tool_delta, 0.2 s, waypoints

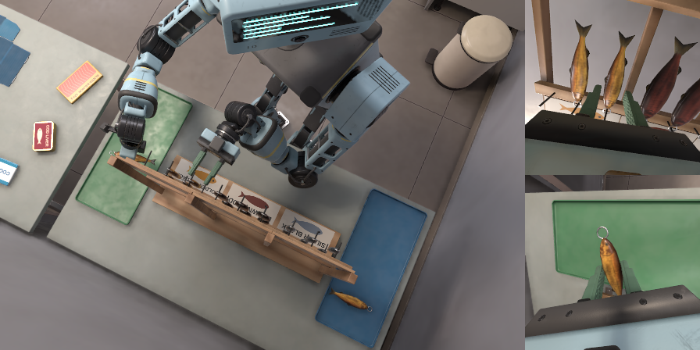R -441 1347 319, -30 94 -18, 11 22 97, 30. L -168 1101 204, -53 2 -85, 85 0 -53, 40. Base. Camera 1447, 0 98 19, 100 0 0

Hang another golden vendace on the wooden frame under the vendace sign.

R495496473511511489498 L505497486513504503500 B500500500
